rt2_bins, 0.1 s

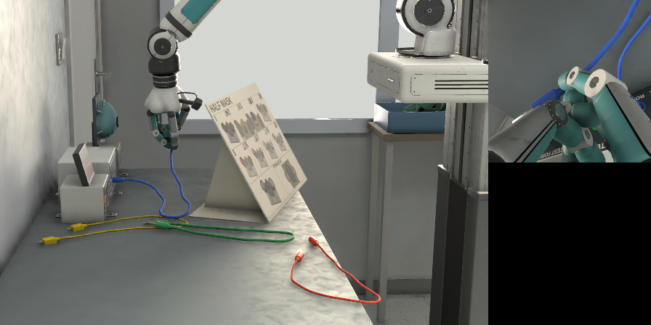R 648 -109 127, -6 -14 -99, 99 -11 -4, 12, tips 0 31 91, 5 -10 145, 2 3 142, 7 -4 125, 18 4 107. Base. Camera 616 1827 515, -8 -97 -22, -100 8 1

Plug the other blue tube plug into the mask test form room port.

0 123 111 126 127 128 148 224 128 128 128 128 128 128 127 130 129 128 128 128 128 128 128 128 128 128
